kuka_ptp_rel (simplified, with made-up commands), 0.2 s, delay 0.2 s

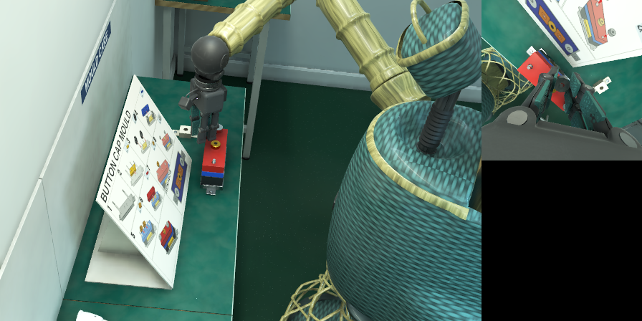R joints 119 31 80 118 -66 -84 -152, 571 15 130, 1 -1 -100, 82 -57 1, 23. Torso joints 433. Camera 86 1070 1099, 25 -70 -67, -90 -42 10

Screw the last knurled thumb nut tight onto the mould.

PTP_REL {A1 -0.28, A2 -1.05, A3 0.37, A4 1.15, A5 -0.18, A6 0.75, A7 0.89}
GRIP(14.7)
